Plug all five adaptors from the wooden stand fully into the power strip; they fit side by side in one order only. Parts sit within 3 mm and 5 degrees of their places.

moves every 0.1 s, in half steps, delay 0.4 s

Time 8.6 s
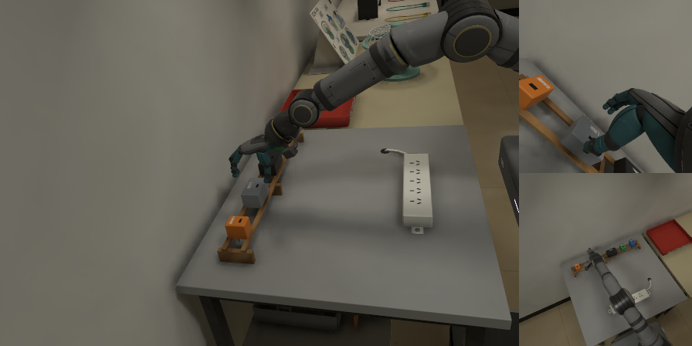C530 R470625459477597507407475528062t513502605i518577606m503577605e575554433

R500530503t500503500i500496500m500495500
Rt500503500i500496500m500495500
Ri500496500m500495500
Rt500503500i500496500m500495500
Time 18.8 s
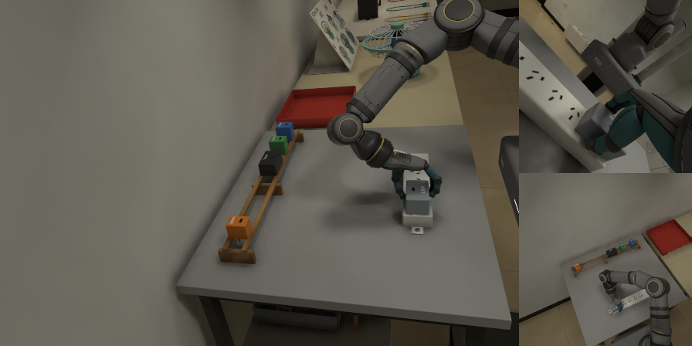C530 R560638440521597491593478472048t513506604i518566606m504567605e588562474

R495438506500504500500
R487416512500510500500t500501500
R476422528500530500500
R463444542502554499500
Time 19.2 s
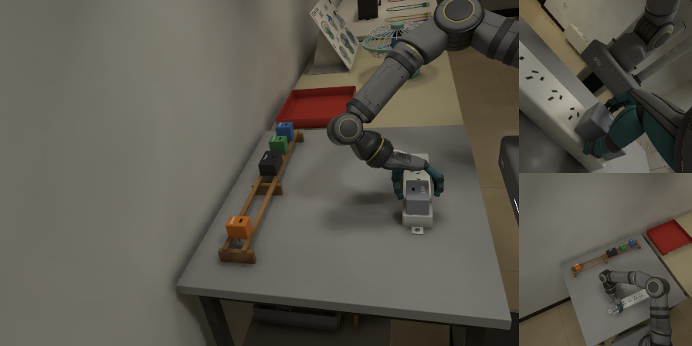C530 R560637440521597491593478472062t513501604i518576606m504576605e589561474

R453470557503576498500
R446484565502586496500
R442492570503590498500
R442494570504590499500
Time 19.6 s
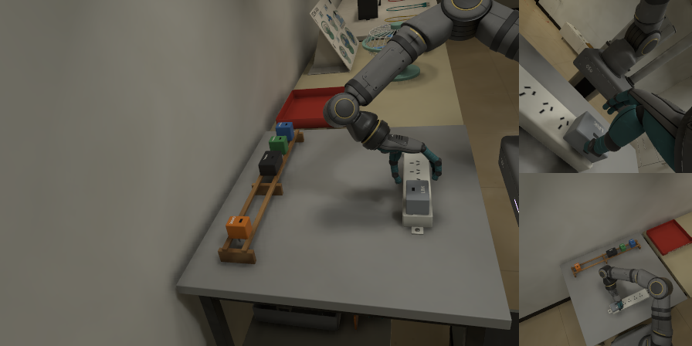C530 R557626442519597489591478464061t512502604i518576606m504576605e593556475

R440494571507590502500
R440494571508590504500
R440494571508590504500
R440496571510590503500
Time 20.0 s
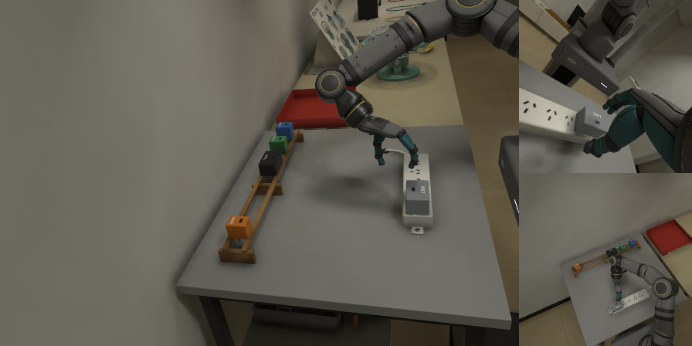C530 R548623452514597483563478426061t512502604i518576606m504576605e597557479

R438496570508590501500
R436496572510590500500
R436496572510592500500
R434498573512592499500
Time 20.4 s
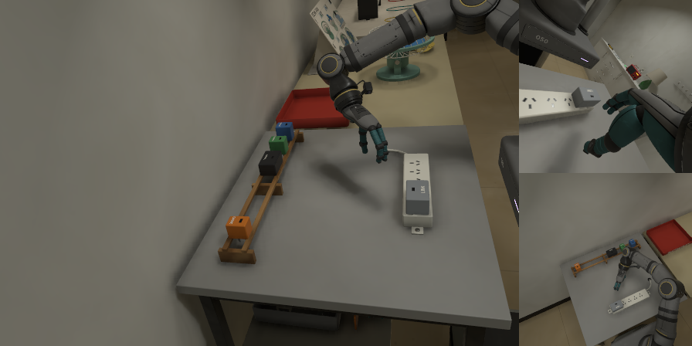C530 R538622463504598482519482404061t512502604i518576606m504576605e602557482

R434500573510590497500
R431500575511590495500
R429500576509590496500
R428500578508590494500
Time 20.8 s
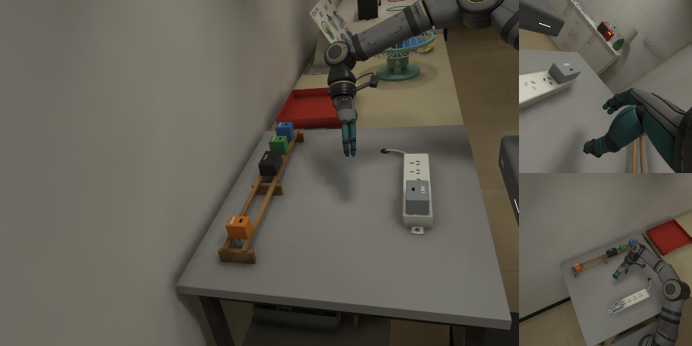C530 R528621475497599488469487406061t512502604i518576606m504576605e605555483

R426502579506590498500
R423504581503590500500
R421504585500590507500
R419506586501590514500
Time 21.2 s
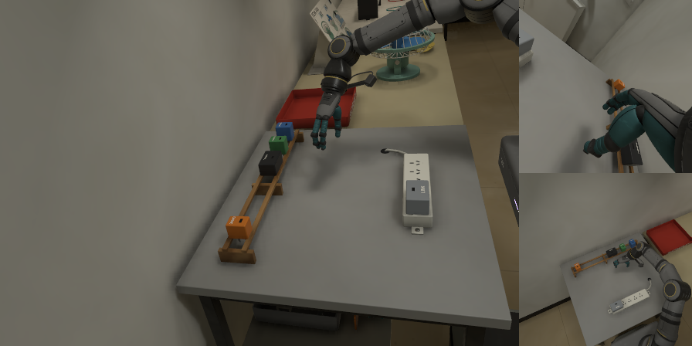C530 R517622488496600495427494432061t512502604i518576606m504576605e604553481

R419506586501584522500
R423506584503578528500
R434506573506564528500
R449506555505548524500
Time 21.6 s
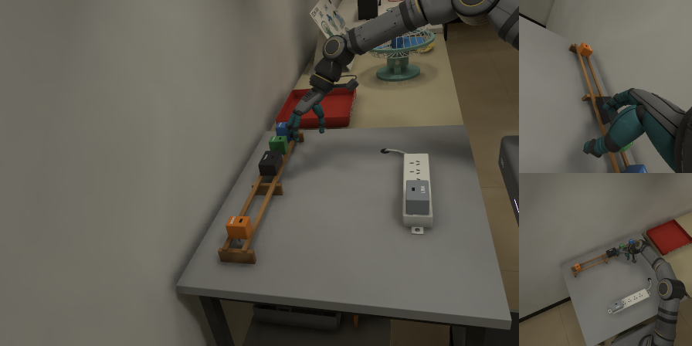C530 R504622501494600498403494477061t512502604i518576606m504576605e597554478

R468504534505530516500
R482502516
hold
hold
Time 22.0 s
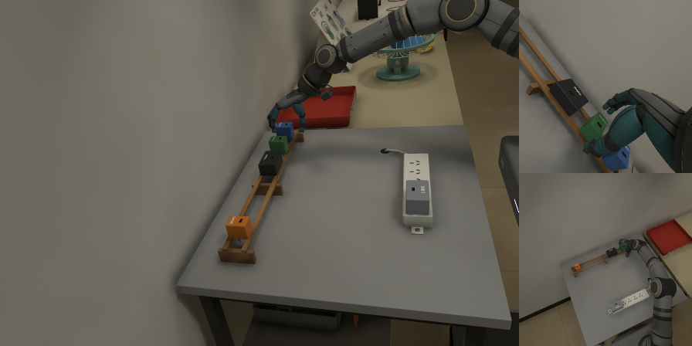C530 R492623515481598504404481518061t512502604i518576606m504576605e591558475

hold
hold
hold
R493516500498500501500
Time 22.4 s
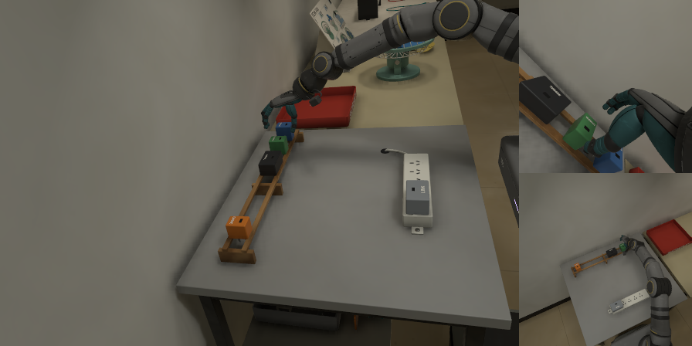C530 R489624518477597507407476527061t512502604i518576606m504576605e590559474

R487532502500500503500
R486550501
R488554501t500504500i500499500m500497500
R493552500t500506500i500497500m500495500
R497546502t500506500m500495500
